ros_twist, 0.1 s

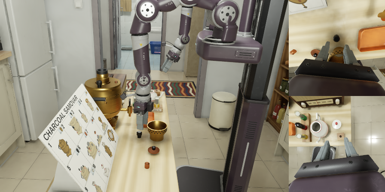R 343 -258 185, 47 17 -87, 35 -94 0, 46. L 349 279 70, -1 0 -100, -12 -99 0, 46. Base. Camera 122 1208 608, 21 -90 -38, -97 -24 2

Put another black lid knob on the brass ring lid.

right_twist: {linear: {x: 0.000, y: 0.000, z: 0.000}, angular: {x: 0.00, y: 0.00, z: 0.00}}
right_gripper: {position: 0.046}
left_twist: {linear: {x: 0.027, y: 0.010, z: -0.037}, angular: {x: 0.00, y: 0.00, z: 0.00}}
left_gripper: {position: 0.046}
cmd_vel: {linear: {x: 0.000, y: 0.000}, angular: {z: 0.00}}
